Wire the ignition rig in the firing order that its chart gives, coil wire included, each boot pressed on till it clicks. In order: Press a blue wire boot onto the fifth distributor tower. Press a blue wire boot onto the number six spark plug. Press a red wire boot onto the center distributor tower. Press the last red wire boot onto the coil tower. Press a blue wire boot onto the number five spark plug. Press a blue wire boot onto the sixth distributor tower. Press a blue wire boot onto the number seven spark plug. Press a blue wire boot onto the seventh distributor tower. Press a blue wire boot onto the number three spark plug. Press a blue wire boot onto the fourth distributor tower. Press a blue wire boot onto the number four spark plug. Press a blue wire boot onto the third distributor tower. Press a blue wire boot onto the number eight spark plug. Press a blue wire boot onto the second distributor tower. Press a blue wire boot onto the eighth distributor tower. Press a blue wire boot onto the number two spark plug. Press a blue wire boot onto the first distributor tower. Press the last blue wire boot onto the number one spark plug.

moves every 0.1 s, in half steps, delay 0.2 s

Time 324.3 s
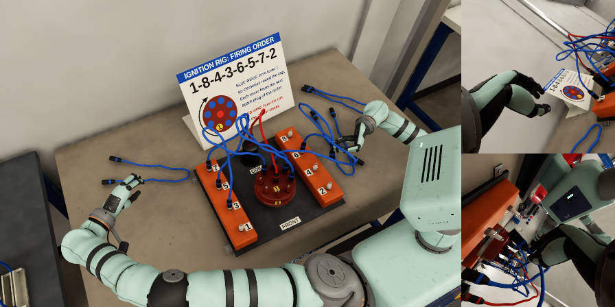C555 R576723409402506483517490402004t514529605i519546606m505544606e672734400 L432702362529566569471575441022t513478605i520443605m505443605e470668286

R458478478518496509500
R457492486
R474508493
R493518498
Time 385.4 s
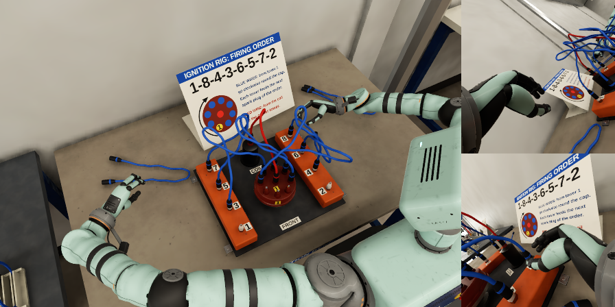C555 R559732445432533435430498572023t513522604i520557606m506557605e663694420 L432703362529566569471575441022t513478605i520443605m505443605e470668286

R518494493530492483500
R519496495530492483500
R519496495531492484500
R519496495531492484500
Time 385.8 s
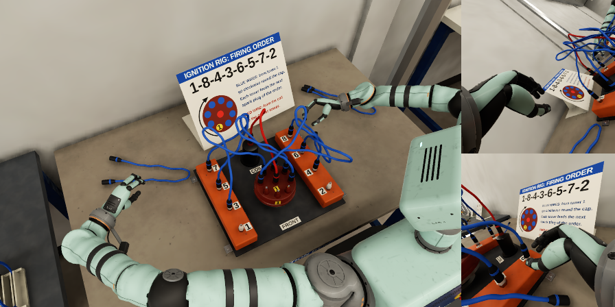C555 R563732444441556442426491566023t513522604i520557606m506557605e666685420 L432703362529566569471575441022t513478605i520443605m505443605e470668286

R522498495530492483500
R522500495530492483500
R520502496530492483500
R520504496530492483500
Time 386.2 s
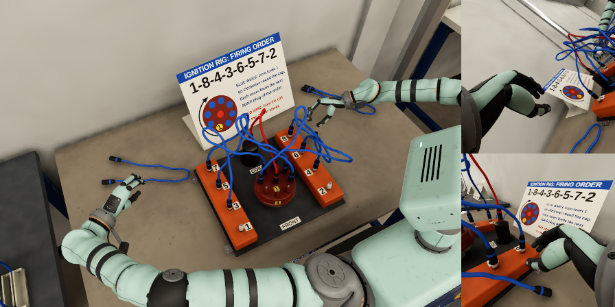C555 R568733444452575454421485559023t513522604i520557606m506557605e667676419 L432703362529566569471575441022t513478605i520443605m505443605e470668286

R519506497530492483500
R519508497530492483500
R519512497530492483500
R513514497526494484500
